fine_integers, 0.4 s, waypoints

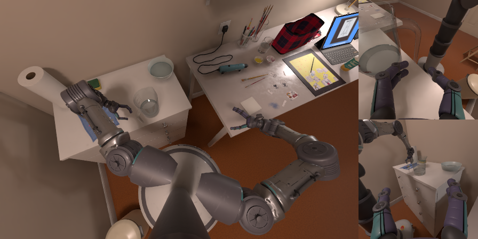R 340 -126 983, -10 99 -7, 99 10 -2, 83, tips 0 -50 96, 8 49 97, -8 49 97. L 199 362 916, -1 -87 -50, -100 2 0, 29, tips 0 21 96, 8 -20 96, -8 -20 97. Camera 33 20 1572, 34 13 -93, 36 -93 0
33959,-12566,98270,-11956,-12921,-10869,8320,0,-4983,9610,760,4898,9687,-760,4898,9687,19909,36236,91647,15675,-15972,9056,2915,0,2051,9583,760,-1996,9634,-760,-1991,9665

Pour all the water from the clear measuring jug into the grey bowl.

33959,-12570,98268,-11956,-12920,-10868,8320,0,-4982,9610,760,4898,9687,-760,4898,9687,19928,35698,91633,15848,-15874,9085,2940,0,1889,9567,760,-2119,9587,-760,-2085,9638
